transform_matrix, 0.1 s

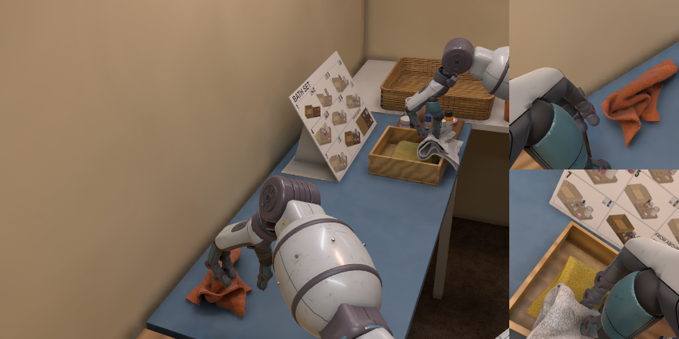R 516 -591 910, -24 2 -97, 97 -7 -24, 3, tips 21 37 154, 35 60 154, 5 61 155. L 759 193 940, 0 1 -100, -100 0 0, 52, tips 21 -22 153, 30 -94 155, 6 -94 155. Camera 343 943 1693, 38 -77 -50, -91 -40 -8
right matrix: 0.073 0.967 -0.243 0.516 0.997 -0.071 0.018 -0.591 0.000 -0.243 -0.970 0.910; gripper: 0.003; thumb: 0.021 0.037 0.154; index: 0.035 0.060 0.154; middle: 0.005 0.061 0.155
left matrix: 0.002 -1.000 -0.004 0.759 -1.000 -0.002 0.006 0.193 -0.006 0.004 -1.000 0.940; gripper: 0.052; thumb: 0.021 -0.022 0.153; index: 0.030 -0.094 0.155; middle: 0.006 -0.094 0.155

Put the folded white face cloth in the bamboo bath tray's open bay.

right matrix: 0.073 0.972 -0.223 0.530 0.997 -0.071 0.014 -0.592 -0.002 -0.223 -0.975 0.904; gripper: 0.000; thumb: 0.024 0.067 0.145; index: 0.029 0.047 0.148; middle: 0.006 0.053 0.150
left matrix: 0.002 -1.000 -0.004 0.759 -1.000 -0.002 0.005 0.193 -0.005 0.004 -1.000 0.940; middle: 0.006 -0.094 0.154
